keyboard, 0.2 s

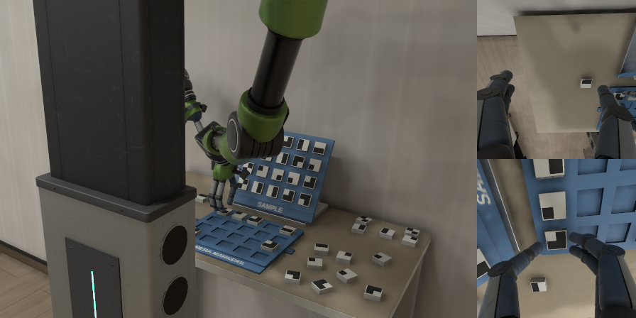R -26 591 1319, 0 100 0, -53 0 -85, 39, tips 0 -29 145, 12 27 146, -12 27 146. L -153 474 1551, 0 100 -1, 78 0 -63, 126, tips 0 75 145, 12 -74 147, -12 -74 147. Base. Camera 632, 1 32 95, 100 -3 0

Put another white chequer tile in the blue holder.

R> d13 r13 s11 e1 x1
